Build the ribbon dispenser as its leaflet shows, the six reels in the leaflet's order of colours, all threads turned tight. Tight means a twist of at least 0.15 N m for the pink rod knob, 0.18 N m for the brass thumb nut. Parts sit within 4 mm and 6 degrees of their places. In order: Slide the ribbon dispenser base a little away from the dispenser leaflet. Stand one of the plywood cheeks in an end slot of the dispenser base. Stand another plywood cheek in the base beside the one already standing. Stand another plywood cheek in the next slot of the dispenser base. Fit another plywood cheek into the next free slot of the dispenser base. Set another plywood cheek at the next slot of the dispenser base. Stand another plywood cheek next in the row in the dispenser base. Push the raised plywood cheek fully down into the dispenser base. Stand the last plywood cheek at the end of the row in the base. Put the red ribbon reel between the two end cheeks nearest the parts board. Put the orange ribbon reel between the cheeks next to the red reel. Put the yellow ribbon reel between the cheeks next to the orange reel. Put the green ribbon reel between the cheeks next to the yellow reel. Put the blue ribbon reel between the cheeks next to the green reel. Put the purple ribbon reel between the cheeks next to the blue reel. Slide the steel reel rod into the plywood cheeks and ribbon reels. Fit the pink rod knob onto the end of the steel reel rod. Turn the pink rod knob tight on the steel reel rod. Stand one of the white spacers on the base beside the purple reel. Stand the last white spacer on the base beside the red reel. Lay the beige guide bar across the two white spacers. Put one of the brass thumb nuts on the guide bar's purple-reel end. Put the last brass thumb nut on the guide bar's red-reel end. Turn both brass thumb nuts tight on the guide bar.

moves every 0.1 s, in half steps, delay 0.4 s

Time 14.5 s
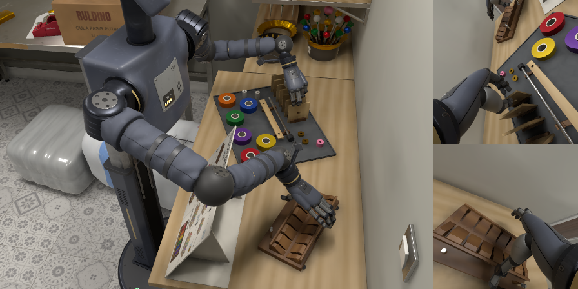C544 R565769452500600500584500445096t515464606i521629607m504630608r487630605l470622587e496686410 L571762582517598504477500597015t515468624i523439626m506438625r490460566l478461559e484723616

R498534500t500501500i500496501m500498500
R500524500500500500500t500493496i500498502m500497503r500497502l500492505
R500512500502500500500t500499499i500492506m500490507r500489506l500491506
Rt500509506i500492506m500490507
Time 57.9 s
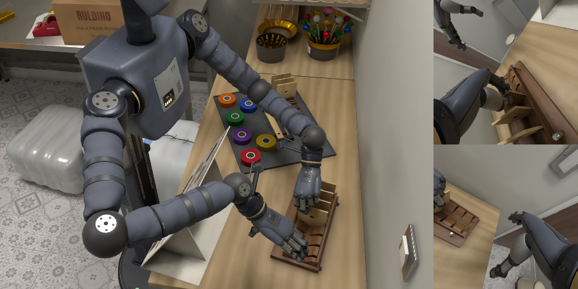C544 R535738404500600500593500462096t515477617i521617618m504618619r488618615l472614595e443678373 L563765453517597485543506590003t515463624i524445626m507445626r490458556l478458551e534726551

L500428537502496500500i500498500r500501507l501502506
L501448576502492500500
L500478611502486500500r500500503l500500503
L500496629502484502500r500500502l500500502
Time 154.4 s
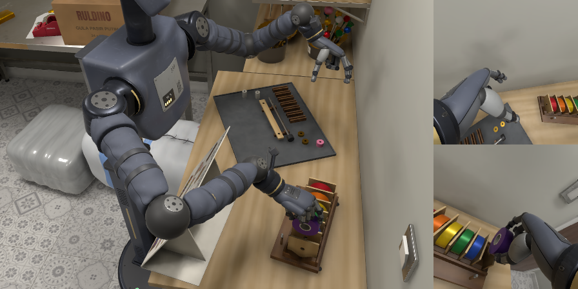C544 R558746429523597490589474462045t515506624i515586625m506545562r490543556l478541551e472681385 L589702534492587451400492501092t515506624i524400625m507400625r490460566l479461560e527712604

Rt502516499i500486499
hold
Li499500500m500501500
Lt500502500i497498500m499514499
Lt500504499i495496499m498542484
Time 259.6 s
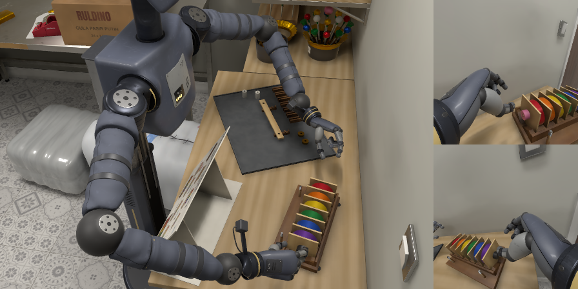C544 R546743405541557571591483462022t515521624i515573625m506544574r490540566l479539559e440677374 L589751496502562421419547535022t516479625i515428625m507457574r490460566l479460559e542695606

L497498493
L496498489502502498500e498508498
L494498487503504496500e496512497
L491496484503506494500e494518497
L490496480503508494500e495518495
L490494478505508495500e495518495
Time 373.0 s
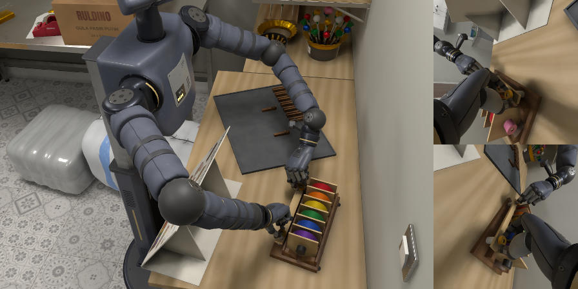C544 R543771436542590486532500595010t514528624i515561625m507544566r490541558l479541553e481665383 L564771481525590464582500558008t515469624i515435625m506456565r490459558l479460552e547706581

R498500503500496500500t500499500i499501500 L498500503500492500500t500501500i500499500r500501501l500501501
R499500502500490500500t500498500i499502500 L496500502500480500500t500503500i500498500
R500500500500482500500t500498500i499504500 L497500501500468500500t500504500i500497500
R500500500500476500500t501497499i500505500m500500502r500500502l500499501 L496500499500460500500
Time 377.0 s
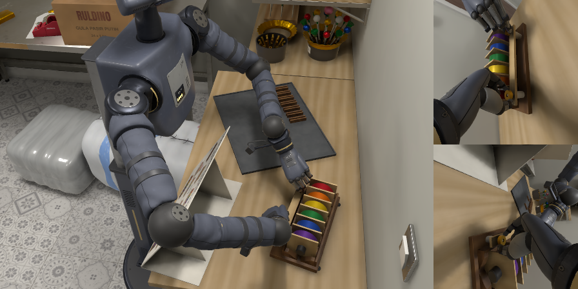C544 R543770435542589516465500594013t515526624i515564625m507544574r490540566l479539559e474682381 L564771481543590508483500599011t515471624i515432625m506457574r490460566l478461560e534723581

R498500506502554501500t502514497i501492498m500500497r500500497l501500498 L501500506500568500500t502480493i503523492m500500497
R500500507500556500500t504516496i502489497m500500497l500500498 L502498508499562502500t502480493m500500497r500500497l501500497e541432497
R500500507500550500500t504511497i501493498m500500497r500500497l500500498 L505498506499550502500m500500497r500500497
R500498507501540498500t504514496i501492497m500500497l500500498 L505498503499540502500m500500497l500500498
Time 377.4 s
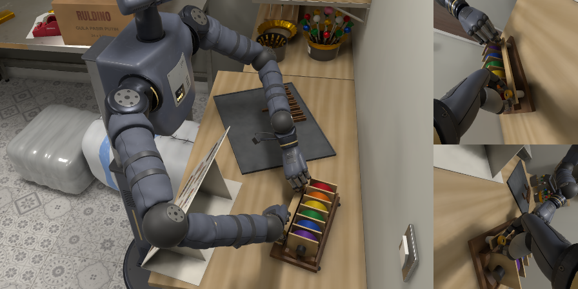C544 R543771436544589505487501599011t514527624i516561624m507544571r490540563l479539557e471681380 L564771481543590492519499598009t515469624i515433625m506457573r490460565l479461559e540715586

R499500504500526500500t504516496i501490497m500500497r500501497l500501498e547452523 L503498502500526500500m500500497r500500497l500500498
Rt505520494i502488496m500500497l500501498 L502498501500512500500t500481493m500500497l500500498
Rt505522493i502486495m500500497l500501498
R497500501500500500500t505523492i503484494m500501498r500501498 Lm500500497r500499498l500499498
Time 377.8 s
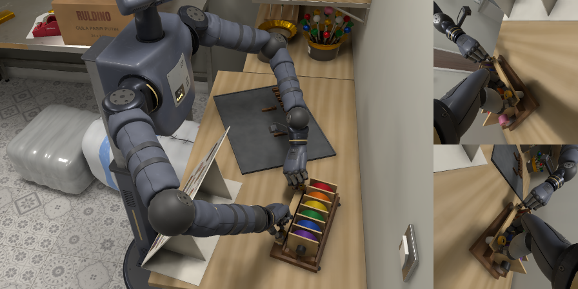C544 R543771436543589489525500597011t514527624i516561625m507544568r490540560l479540554e476671380 L564771482536590475557500582006t517467623i515435625m506457569r490460561l479461556e548702586

Rt505524492i503482493m500501498l500501499 Lt499484495i503517495r500499498
R498500503t505522493i503483494 Lt499487496i502514496
Rt502510498i501491498m499500500 L501498498t499494498i501507498
Rt500499500i500501500m500499501r500499501l500499501 Lt501500500i500501500m500500501r500501501l500501501
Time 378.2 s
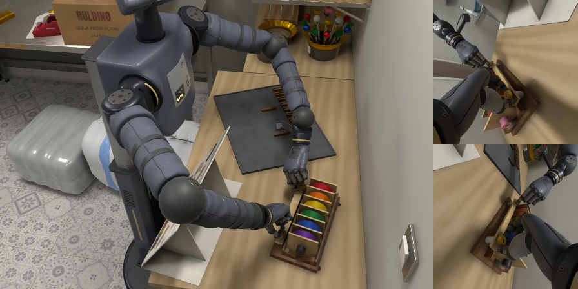C544 R543770436542589485533500594010t514528624i515561624m507544564r490541557l478541552e482665383 L564771482534590473564500577006t517467623i515435625m506457566r490460559l479461553e549702585

R498500503500490500500t500498500i500502500 L502500497500492500500t500501500i500499500
R499500502500478500500t500498500i500503500 L501500496500480500500t500502500i500498500
R499502497500464500500t501498499i500504500 L498500496500468500500t499503500i500498500m500500501
R498502492499452502500e439576480 L497500498500460500500
R499500487499446502500 L495502497500450500500
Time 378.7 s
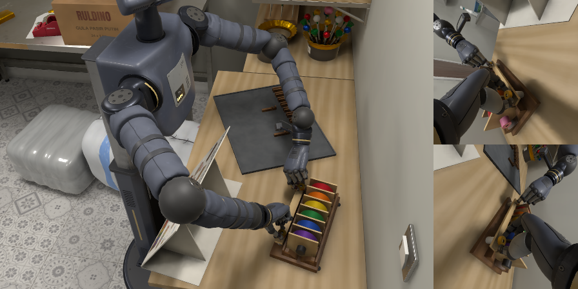C544 R543770436542589486532500595012t514526624i515562625m507544563r491541557l478541552e482665383 L564771482534590473563500578009t517469624i515433625m506457564r490460558l478460553e549702585

R501498496500444500500i500502500m500500504r500500502l501500502e495536504 L496500495500440500500t500503500m500500503r500500502l501500502
R501498498500448500500t501507501i500498501m499500511r499500509l501499508 L501500496498436499500t499497500i500504500m500500509r500500508l501500507
R503498499500454500500t501510501 L502498497498434499500
R501500498500466500500t501506501l500499505 L501500496500446500500t499497500i500505500l500500504
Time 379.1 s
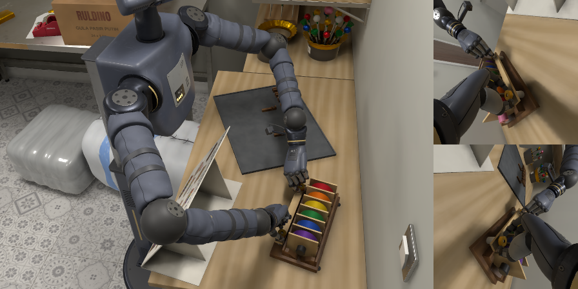C544 R543771436544590498504501600017t514523624i515566625m507544564r491540557l478540552e472677379 L564771481540590482542499591013t516472624i515431625m506457565r490460558l478461553e548702586

Rt500501500r500500502 L499500497501472498500t500502501i500501500
R499502504500504500500t500506498i500494498m500500499r500500499l500500499 L500500500501504498500t501493498i501508498m500499499r500499499l500500499
R499502504500522500500t501514495i502486495m500500497r500500497l501500497 L501500506500536500500t502483495i502515495m500500497r500500497l500500497
R498500506500536500500t502523492i503480492 L500502507500556500500t502477492i503522492
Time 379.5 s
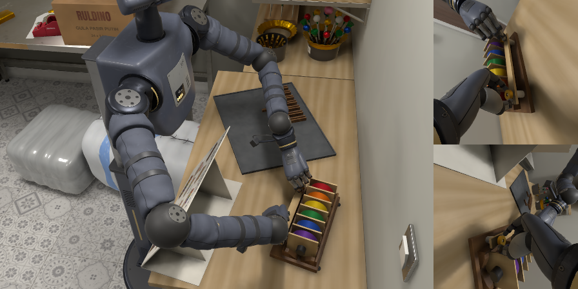C544 R543770436542590513469501595012t515527625i516565626m506544573r490540565l479539559e472683380 L564771481543590501498500600011t515471624i515433626m506457573r490460566l479461559e540716584

R498500506500546500500t503523492i503481493m500500497r500500497e485478490 L500502507500564500500m500500497r500500497l501500497
R498498506502554501500m500500497r500500497l501500497 L498500506500564500500i504522492m500500497r500500497l501499498
R498498506500556500500t504523492m500500497 L501500506499556502500m500500497l501499498
R499498509501554498500m500500497r500500497 L501500506499548502500m500500497r500500497l500500498
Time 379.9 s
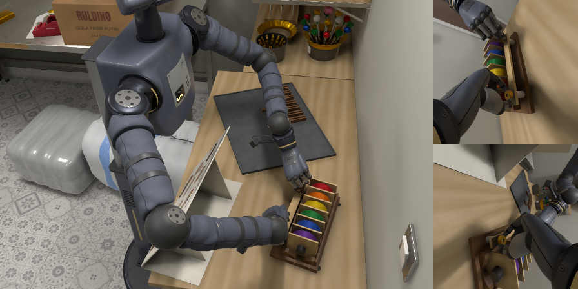C544 R543771436543589511475501597010t514528624i516562625m506544572r490540564l479539558e472683380 L564771481543590497508500600008t516469624i515435625m506457572r491460564l479461558e540716584

R500498510503544499500t504522493i503481493m500500497r500501497l500500498 L501500506500538500500m500500497l500500498
R498496506503532499500t503517495i502486495r500500498e555442523 L501500503500530500500t500485496i502517495
R498498503500518500500t501507499i501496499m500500501r500500501l501500500e530468516 Lt500495499i501506499m500500501r500500501l500499500
R499498502497504501500t500500499i500502500l500500501 Lt500501500i500499500m500500502l500500501
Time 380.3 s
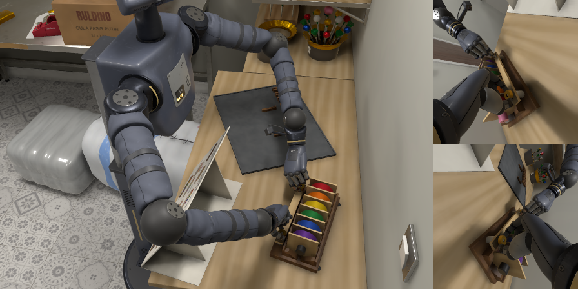C544 R543771436544590494513501599009t514529624i515562625m506544569r490540561l479539555e471677379 L564771481538590479549500587008t516469624i515435625m506457569r491460561l479460555e549701585

R497498501500488500500t500499500i500503500 L497500501502490501500t500502500i501498500
R497498501500474500500t501498500i500504500l500500501 L498500499502476501500t500503500i500497500
R498500496498460499500t501499499i500504500e444562479 L497500498500464500500t500503500
R500500493498448499500 L493498495500456500500e482534512
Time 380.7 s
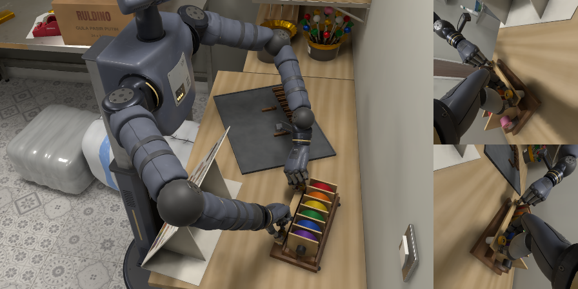C544 R543771436542590486532499595011t513527624i516561625m506544568r490540560l479539554e481666383 L564771481534590472563500577009t516469624i515434625m507457567r491460560l479460554e550697584

R500498493500444500500 L493500495500446500500t500503500m500500501r500500501l500500501e461574514
R501498496500446500500t501502501i499501501m500499506r500500505l500500505e501532506 L501500496500436500500t500499501i500503500m500500506r499500505l500501505
R501498498500450500500t501509501i499499501 L503498495498434499500t499496501i500505500
R501500498499456502500 L503498495498436499500i500505500
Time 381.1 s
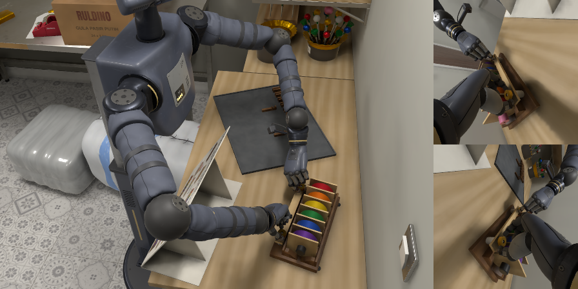C544 R543771436545589495510500599016t514524624i516566624m506544569r490540561l479539555e474674380 L564771481539590480547499588014t516472624i515431625m507457568r491460561l479460555e551697584

R501502498499474502500t500499500i500495500 L502498497499456497500i500501500
Rt500503499i500498500 L501498498499484497500t501495498i501506498m500500499
R499500504500512500500t501510497i501493498m500501499r500500499l500500499 L501500503500518500500t502486495i502514495m500500497r500499498l501499498
R499500504500528500500t501518495i502486495m500500497r500500497l501500497e484490491 L499500504500546500500t502478492i503521492r500500497
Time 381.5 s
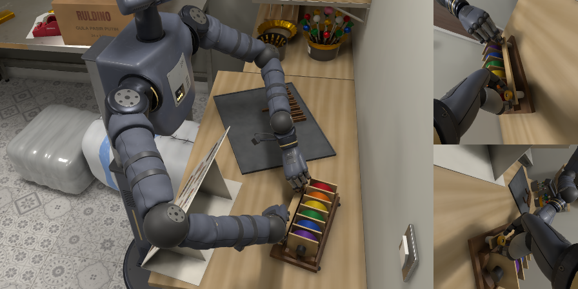C544 R543770436543589512472501596014t515526625i515567625m506543574r490540565l479539559e472682380 L564771481543590498505500600011t515471625i515433626m507457574r490460565l479461559e542712585

R497500505500540500500t501519495i502486495 L498500506500560500500i503521492m500500497l501500497
R497498505500548500500t502520494i502485494m500500497r500500497 L498500506500562500500m500500497r500500497l500500498
R498498506501554498500t503522493i503483494m500500497r500500497l501500497e497466493 L498498506500558500500m500500497r500500497l500500498
R499498509501554498500t504524492i503481493m500500497 L500498507500552500500m500500497l500500498
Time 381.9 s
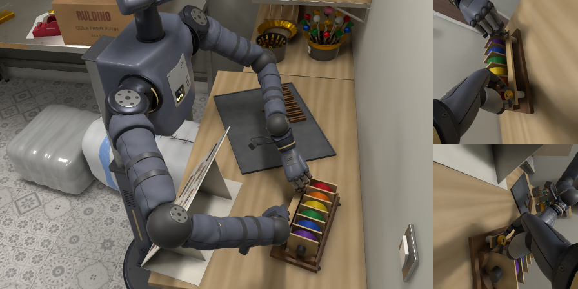C544 R543771436543590512471501596011t515527624i515563625m506543574r490540565l478539559e473683381 L564771481543590500501500600008t516469624i515435625m507457572r490460565l479460558e539717583

R499498509502550501500m500500497r500500497 L501498506499546502500m500500497r500500497l501499498
R499498509502542501500m500500497r500501497l500500498 L502498504499538502500
R498498506500530500500m500500497l500500498e554444525 L501498503499526502500m500500497r500499497l500499498
hold
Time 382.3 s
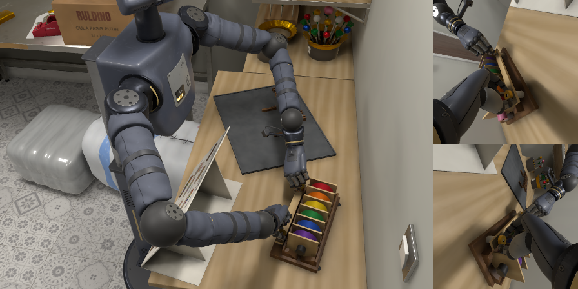C544 R543771436545589497506500600010t514528624i515562624m506544570r490540561l479539556e471678379 L564771481540590481543499590008t515469624i515436625m507456569r490460561l479460556e548702585

R496498502500504500500i503482493m500500497r499501498l500501498 L499498502500504500500
R496498502 Li504521493m500499498r500499498l500499498
hold
Rt503513497i502489497 L498498503t501488497i502512497m500500499r500499500l500500499
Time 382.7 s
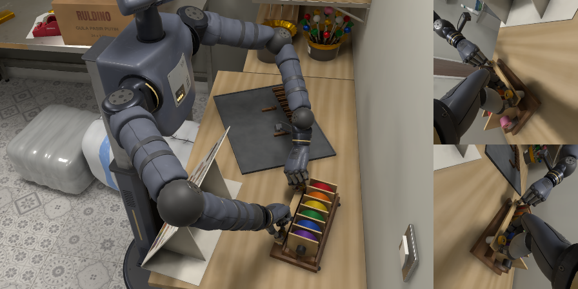C544 R543771436542590486532500595010t514528624i515562624m507544566r490541558l479539553e481666383 L564771481534590472563500578008t516469624i515436625m507456565r490460558l479459553e552696583

R495498504t500501500i500499500m500500501r500500501l500499501 Lt500499500i499501500m500501501r500501501l500501501
R495498504500494500500t500499500i500501500 L495498504500496500500t500501500i499499500
R495498504500486500500t500498500i500502500 L496498502500488500500t500503500i499498500
R496498502500476500500t501498500i500504500 L497500501500480500500t501503499i500497499
